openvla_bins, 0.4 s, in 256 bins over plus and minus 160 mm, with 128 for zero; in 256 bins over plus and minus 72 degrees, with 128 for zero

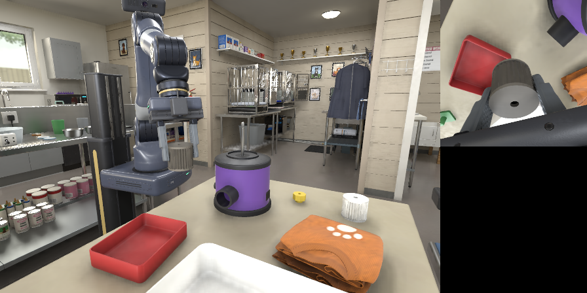R -86 16 517, 12 99 -4, 91 -10 39, 54. Base. Camera 299, -1 -98 -21

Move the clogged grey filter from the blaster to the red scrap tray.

82 185 101 128 142 131 109 128 128 128
